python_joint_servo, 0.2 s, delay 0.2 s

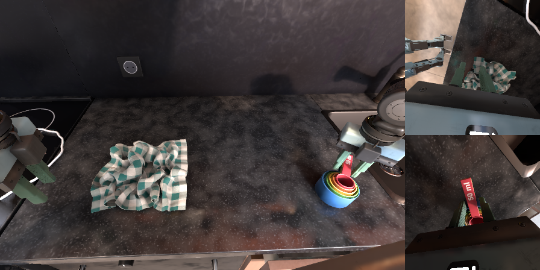R joints 96 87 -78 118 88 -88 -102, 372 -450 973, 1 -1 -100, -73 -69 0, 32. L joints 112 54 -76 122 99 -102 -21, 400 235 1071, 0 0 -100, 100 0 0, 32. Torso joints 458. Base. Head -12 44. Camera 162 -17 1379, 71 -15 -69, -21 -98 0
right.servo_j([1.677, 1.518, -1.366, 2.066, 1.533, -1.540, -1.781])
right.gripper.move(0.032)
left.servo_j([1.950, 0.942, -1.333, 2.125, 1.726, -1.780, -0.368])
left.gripper.move(0.032)
torso.move(0.458)
base.move(0.000, 0.000, 0.000)
head.move(-0.208, 0.766)

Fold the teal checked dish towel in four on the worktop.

right.servo_j([1.737, 1.498, -1.287, 2.082, 1.599, -1.661, -1.728])
left.servo_j([1.950, 0.942, -1.333, 2.125, 1.726, -1.780, -0.369])
